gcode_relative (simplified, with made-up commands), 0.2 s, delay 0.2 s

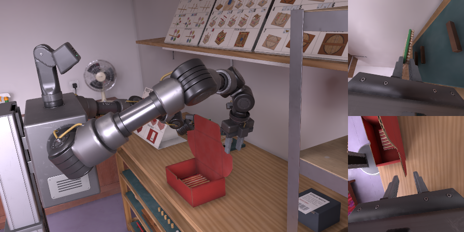R 625 -172 225, -5 28 -96, 100 8 -3, 40. L 817 552 85, 66 72 -20, -13 -14 -98, 16. Base. Camera 38 -1128 720, 34 89 -30, 92 -38 -9

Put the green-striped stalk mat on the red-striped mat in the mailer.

T2 G91 G1 X-16.1 Y-29.9 Z19.7 A-2.4 B3.5 C-5.0 S0.0
